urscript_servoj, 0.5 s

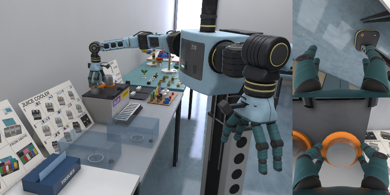R joints 72 80 -80 62 -89 81 107, 424 -618 230, 0 0 -100, 56 83 0, 88, tips 19 -51 132, 19 53 132, -19 52 132, -19 -53 132. L joints 86 124 -72 119 -81 101 -94, 236 527 378, 0 0 -100, 0 -100 0, 112, tips 19 66 131, 19 -66 131, -19 -66 131, -19 66 131. Torso joints 748. Base. Camera 619 937 677, -30 -90 -33, -95 31 2
servoj([1.2520, 1.3904, -1.3996, 1.0890, -1.5528, 1.4153, 1.8589]) # right
rq_move(53) # right
set_thumb([0.019, -0.051, 0.132]) # right
set_index([0.019, 0.053, 0.132]) # right
set_middle([-0.019, 0.052, 0.132]) # right
set_ring([-0.019, -0.053, 0.132]) # right
servoj([1.4946, 2.1647, -1.2602, 2.0718, -1.4120, 1.7669, -1.6409]) # left
rq_move(0) # left
set_thumb([0.019, 0.066, 0.131]) # left
set_index([0.019, -0.066, 0.131]) # left
set_middle([-0.019, -0.066, 0.131]) # left
set_ring([-0.019, 0.066, 0.131]) # left
set_torso([0.748])
set_base([0.000, 0.000, 0.0000])

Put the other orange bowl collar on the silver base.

servoj([1.1805, 1.3527, -1.4426, 1.0380, -1.5111, 1.3061, 1.8384]) # right
rq_move(87) # right
set_thumb([0.018, -0.026, 0.132]) # right
set_index([0.020, 0.010, 0.128]) # right
set_middle([-0.018, 0.011, 0.128]) # right
set_ring([-0.018, -0.011, 0.128]) # right
servoj([1.4944, 2.1653, -1.2610, 2.0723, -1.4124, 1.7662, -1.6412]) # left
set_base([0.000, 0.000, -0.0001])
